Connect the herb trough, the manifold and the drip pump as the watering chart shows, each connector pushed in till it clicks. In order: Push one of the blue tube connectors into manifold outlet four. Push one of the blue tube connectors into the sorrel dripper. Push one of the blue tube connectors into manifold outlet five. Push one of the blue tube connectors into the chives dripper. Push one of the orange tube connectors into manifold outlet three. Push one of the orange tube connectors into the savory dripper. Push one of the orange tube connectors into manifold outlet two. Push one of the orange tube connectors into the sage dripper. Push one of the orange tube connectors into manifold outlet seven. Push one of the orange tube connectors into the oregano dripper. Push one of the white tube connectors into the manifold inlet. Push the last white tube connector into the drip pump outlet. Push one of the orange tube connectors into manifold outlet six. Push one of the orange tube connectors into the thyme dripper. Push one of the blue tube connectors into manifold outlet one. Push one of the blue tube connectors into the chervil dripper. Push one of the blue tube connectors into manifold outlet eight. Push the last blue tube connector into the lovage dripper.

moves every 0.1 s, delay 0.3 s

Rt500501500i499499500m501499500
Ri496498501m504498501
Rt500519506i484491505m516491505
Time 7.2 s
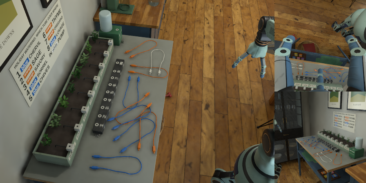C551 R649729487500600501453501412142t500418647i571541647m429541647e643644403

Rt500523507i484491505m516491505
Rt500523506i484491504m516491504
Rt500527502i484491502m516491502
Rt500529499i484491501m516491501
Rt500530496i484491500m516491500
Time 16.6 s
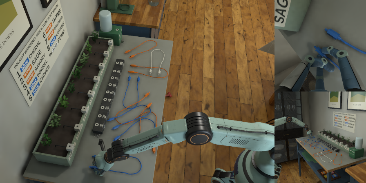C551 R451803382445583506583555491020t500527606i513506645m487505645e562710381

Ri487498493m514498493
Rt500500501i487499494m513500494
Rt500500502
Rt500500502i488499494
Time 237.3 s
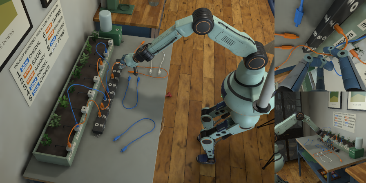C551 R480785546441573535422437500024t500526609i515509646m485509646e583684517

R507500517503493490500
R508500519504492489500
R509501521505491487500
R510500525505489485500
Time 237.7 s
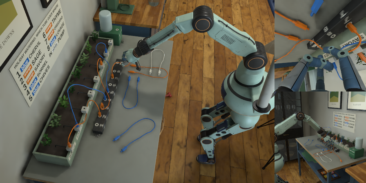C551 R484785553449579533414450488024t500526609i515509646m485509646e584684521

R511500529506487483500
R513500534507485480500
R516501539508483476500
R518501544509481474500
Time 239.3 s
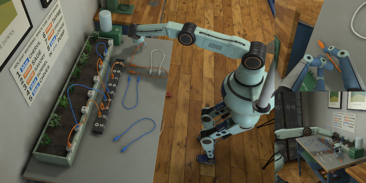C551 R511795617521577561476564427024t500526609i515509646m485509646e576725545

hold
R500501501
R501502503
R501503504
R501503505500501500500
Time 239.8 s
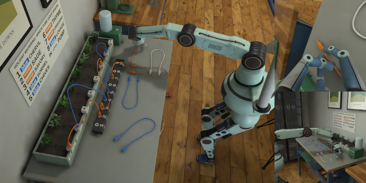C551 R511797617520576561476565428024t500526609i515509646m485509646e576727545

R502503505
R502503504
R501503504
R501504504
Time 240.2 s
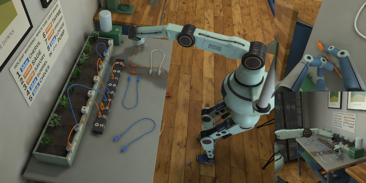C551 R512798618521576561475565428024t500526609i515509646m485509646e576730546

R502504505
R502503505500501500500
R501503505
R501503505
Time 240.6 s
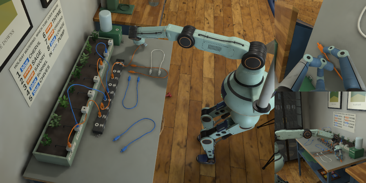C551 R513799620521576561475565428024t500526609i515509646m485509646e577732547

R501503503
R501504501
R500504500
R500503500
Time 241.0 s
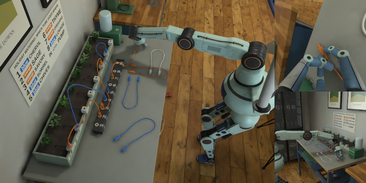C551 R513801623522576561475565428024t500526609i515509646m485509646e577736549

R500503500
R500503500
R500504500
R500504500
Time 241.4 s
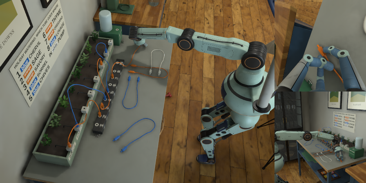C551 R513802623522576561475565428024t500526609i515509646m485509646e577738549

R500500500i499501501m500500501
Rm499501502
Ri498502501m499502502
Rm500501500
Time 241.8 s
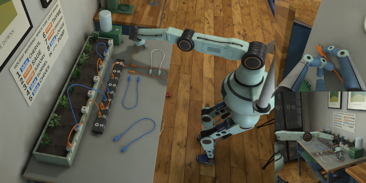C551 R513803623522576561475565428023t500526609i515508646m485508646e577740549

Ri498502500m500502499
Rm501502499
Ri499502499m501502499
Rt500501499i498501499
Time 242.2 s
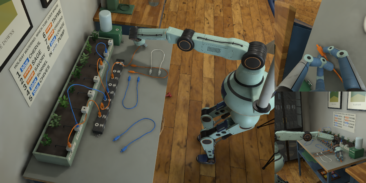C551 R513803623522576561475565428024t500526609i515509647m485508647e577739549

Rt500501497i486492493m514493493
Ri486492493
Rt500501498i488494494m512494494
Ri492501497m508500497
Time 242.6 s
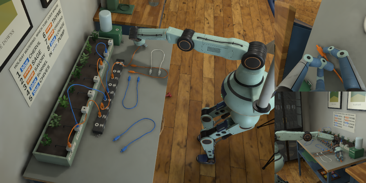C551 R513803623522576561475565428024t500526609i514509646m485509646e577739549

hold
hold
Rt500499497m507501497
hold
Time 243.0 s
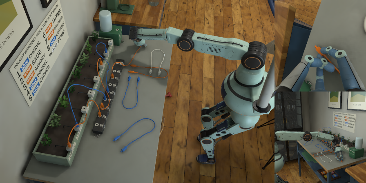C551 R513803623522576561475565428018t500527606i511503645m488504644e577739549

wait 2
Ri494500499m506500499
Ri486494491m514494491
hold
Rt500501501i486495491m514495491
Rt500501502i486499493m513498493
Ri486501494
